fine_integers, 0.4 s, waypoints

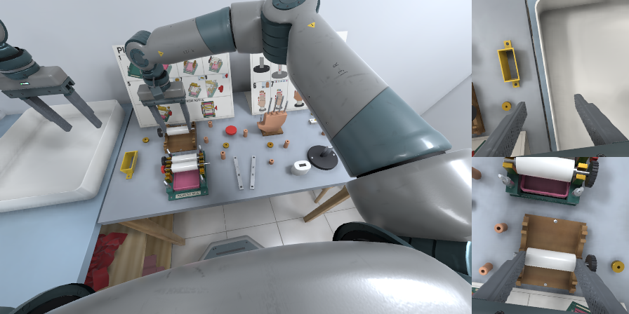R 606 128 69, 0 0 -100, 2 100 0, 82. L 583 399 147, 0 0 -100, 2 100 0, 80. Camera 128 -10 499, 56 -11 -82, -19 -98 0
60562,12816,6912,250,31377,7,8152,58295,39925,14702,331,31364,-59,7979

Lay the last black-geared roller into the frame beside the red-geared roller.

45702,10968,13734,247,31385,6,7149,58235,39888,14752,333,31356,-52,7979
